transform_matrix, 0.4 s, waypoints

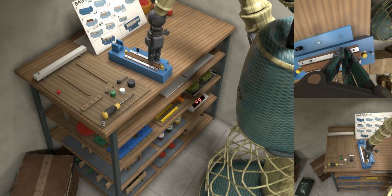R 542 -365 85, 5 3 -100, -39 92 1, 7. Base. Camera 601 1130 1276, -1 -71 -70, -100 1 0
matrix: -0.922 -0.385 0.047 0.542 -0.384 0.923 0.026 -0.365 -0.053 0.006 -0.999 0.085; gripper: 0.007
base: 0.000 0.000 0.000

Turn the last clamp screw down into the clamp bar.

matrix: -0.858 0.511 0.045 0.542 0.511 0.859 -0.025 -0.372 -0.052 0.002 -0.999 0.080; gripper: 0.000
